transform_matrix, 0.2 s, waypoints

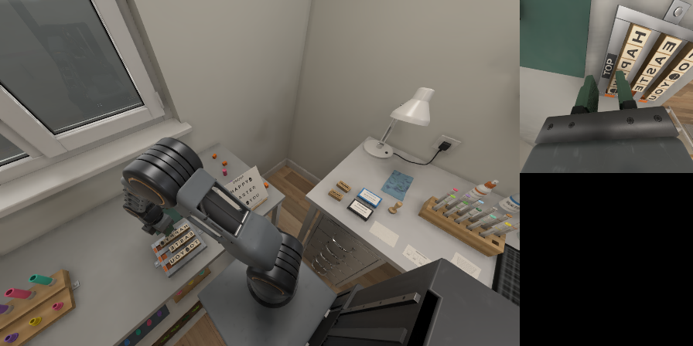R 472 181 66, 0 0 -100, -91 -42 0, 30. Base. Camera -3 113 742, 48 -45 -75, -69 -73 0
matrix: 0.416 -0.909 0.002 0.472 -0.909 -0.416 -0.002 0.181 0.003 0.000 -1.000 0.066; gripper: 0.030
base: 0.000 0.000 0.000

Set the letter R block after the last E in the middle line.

matrix: 0.860 -0.511 -0.002 0.568 -0.511 -0.860 -0.001 0.143 -0.001 0.002 -1.000 0.056
